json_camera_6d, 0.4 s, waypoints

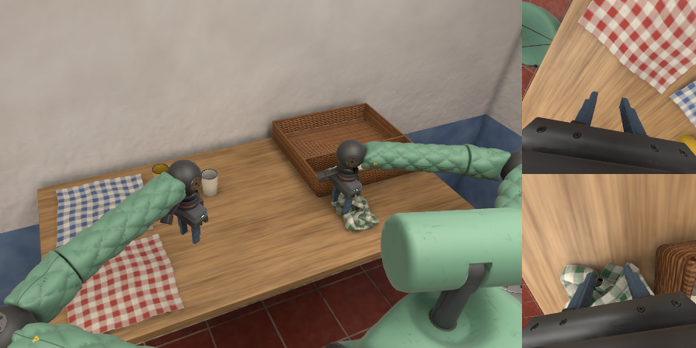R 267 101 1442, -4 78 63, -47 -57 68, 51. L -200 169 1206, -3 78 63, -76 -43 49, 40. Base. Camera 1019, 4 -78 -63
{"right": {"position": [0.267, 0.101, 1.442], "rotation": [-0.883, 0.269, -0.385, -0.468, -0.565, 0.679], "gripper": 0.051}, "left": {"position": [-0.200, 0.169, 1.206], "rotation": [-0.654, 0.457, -0.602, -0.755, -0.432, 0.493], "gripper": 0.040}, "base": [0.000, 0.000, 0.000]}

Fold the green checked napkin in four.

{"right": {"position": [0.266, 0.107, 1.447], "rotation": [-0.888, 0.269, -0.373, -0.459, -0.569, 0.682], "gripper": 0.045}, "left": {"position": [-0.200, 0.168, 1.206], "rotation": [-0.654, 0.459, -0.601, -0.755, -0.432, 0.493], "gripper": 0.040}, "base": [0.000, 0.000, 0.000]}
